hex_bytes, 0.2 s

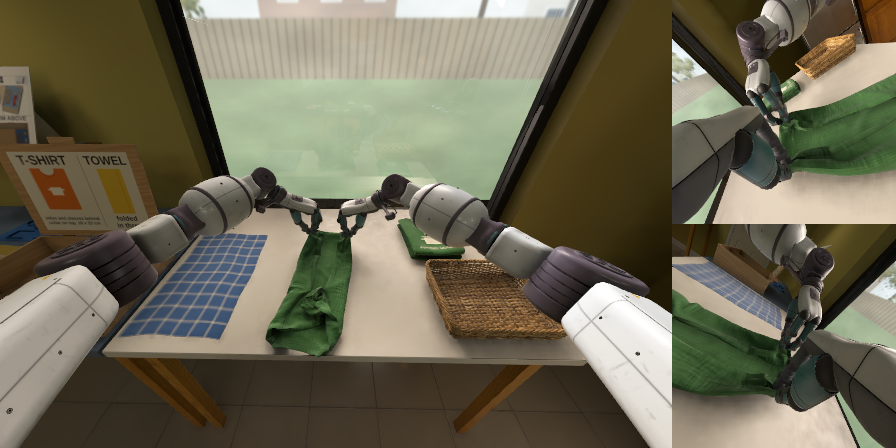R 44 509 677, -16 98 12, -94 -19 28, 0, tips 20 46 154, 32 61 155, 6 63 155. L -94 511 692, 19 98 8, -98 19 -8, 0, tips 19 -46 153, 26 -64 155, 6 -61 153. Base. Head 0 35. Camera 580, 0 57 82, 100 0 0

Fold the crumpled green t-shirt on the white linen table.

84C7FB79D7D47D37FAFFF80080080080080080080080080084180C79D8237D1825FFF800800800800800800800800800800800800800800
